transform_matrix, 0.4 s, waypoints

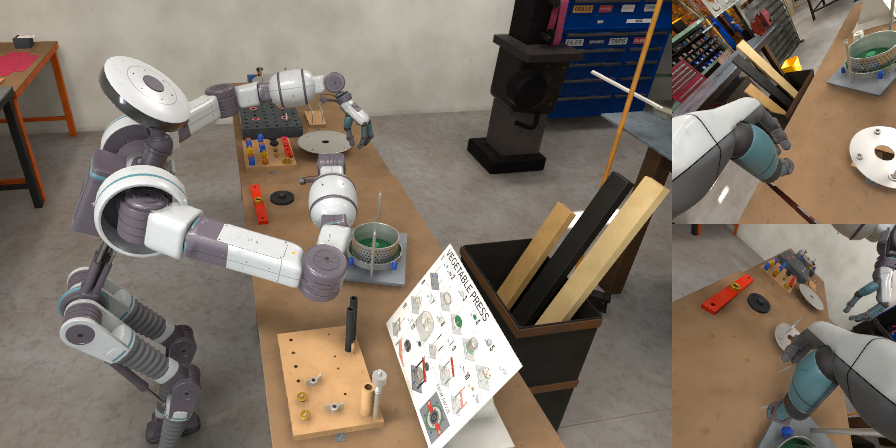R 662 88 109, 12 -3 -99, 17 98 -1, 83, tips 22 6 153, 30 106 155, 6 113 155. L 883 415 193, 0 1 -100, -71 71 0, 16, tips 21 -40 153, 30 -76 155, 6 -76 155. Base. Camera 163 -1484 1107, 27 80 -54, 95 -31 3
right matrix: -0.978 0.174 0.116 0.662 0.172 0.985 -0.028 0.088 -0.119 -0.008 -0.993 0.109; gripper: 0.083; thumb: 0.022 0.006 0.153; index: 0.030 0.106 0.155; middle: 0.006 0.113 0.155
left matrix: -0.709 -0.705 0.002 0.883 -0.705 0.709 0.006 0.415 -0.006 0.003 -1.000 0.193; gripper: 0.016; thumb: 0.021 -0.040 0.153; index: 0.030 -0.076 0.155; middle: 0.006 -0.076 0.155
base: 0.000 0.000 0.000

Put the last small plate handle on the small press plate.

right matrix: -0.980 0.154 0.126 0.707 0.153 0.988 -0.019 0.180 -0.127 0.000 -0.992 0.111; gripper: 0.070; thumb: 0.021 0.009 0.153; index: 0.030 0.109 0.155; middle: 0.006 0.108 0.155
left matrix: -0.709 -0.705 0.003 0.883 -0.705 0.709 0.005 0.415 -0.005 0.002 -1.000 0.194; gripper: 0.017; middle: 0.006 -0.077 0.154
base: 0.000 0.000 -0.001
